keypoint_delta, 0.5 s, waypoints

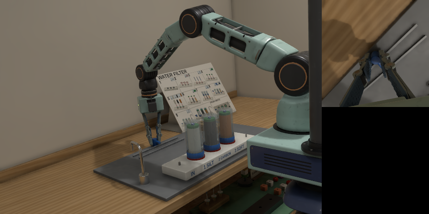R -75 452 1387, 0 100 0, 98 0 20, 20. Base. Camera 1353, -2 22 97, 99 11 0

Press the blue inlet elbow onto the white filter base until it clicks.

R503456492510499504489500498
